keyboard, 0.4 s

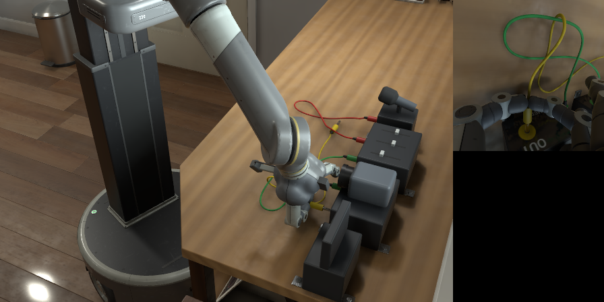R 148 820 854, 24 91 35, 44 -42 79, 0, tips 0 -13 158, 30 97 176, 0 9 159, -30 94 176. Base. Camera 856, -2 61 79, 100 4 0

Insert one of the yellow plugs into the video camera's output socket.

> d11 r1 s5 k2 q5 l6
